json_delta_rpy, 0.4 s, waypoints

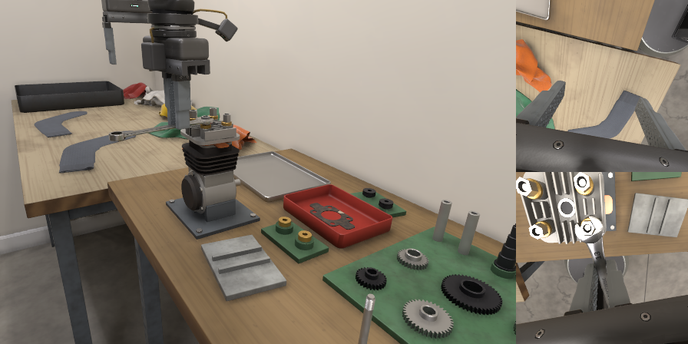R 406 -47 201, 0 0 -100, 22 -98 0, 13. L 419 281 266, 0 1 -100, -100 -6 0, 90. Base. Camera 235 -590 339, 47 80 -37, 87 -49 3

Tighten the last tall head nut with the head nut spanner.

{"right": {"position": {"x": -1.5, "y": 16.5, "z": -0.1}, "rotation": {"roll": -0.2, "pitch": 0.0, "yaw": -17.5}, "grip": 0.00}, "left": {"position": {"x": 0.1, "y": -0.2, "z": -0.6}}}
